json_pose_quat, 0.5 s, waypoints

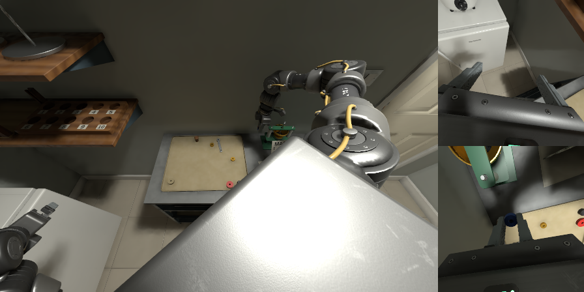R 401 -617 180, 0 0 -100, -75 66 0, 23. L 512 324 337, 69 21 -69, 29 -96 0, 110. Base. Head -41 54. Camera 106 -48 812, 45 -38 -81, -65 -76 0
{"right": {"position": [0.401, -0.617, 0.180], "rotation": [0.003, -0.412, 0.911, 0.001], "gripper": 0.023}, "left": {"position": [0.512, 0.324, 0.337], "rotation": [0.060, -0.910, -0.136, -0.386], "gripper": 0.110}, "base": [0.000, 0.000, 0.000], "head": [-0.708, 0.939]}

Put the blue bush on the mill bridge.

{"right": {"position": [0.332, -0.733, 0.245], "rotation": [0.001, -0.412, 0.911, 0.001], "gripper": 0.014}}
